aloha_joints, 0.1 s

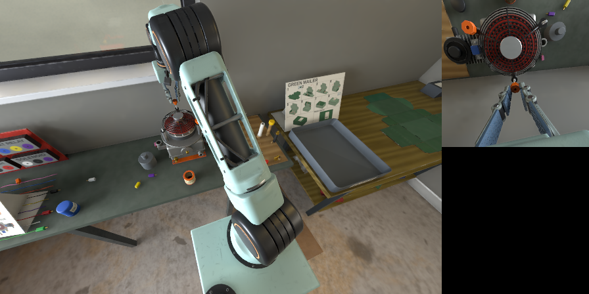R joints -16 41 -12 69 9 59 -3, 679 110 1078, 20 3 -98, -13 99 0, 22. Torso joints 410. Base. Camera -9 111 1539, 57 -20 -79, -33 -94 0
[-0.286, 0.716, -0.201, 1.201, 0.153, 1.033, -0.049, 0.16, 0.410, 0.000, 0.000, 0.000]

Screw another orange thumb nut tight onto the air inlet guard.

[-0.290, 0.712, -0.203, 1.212, 0.151, 1.023, -0.048, 0.00, 0.410, 0.000, 0.000, 0.000]
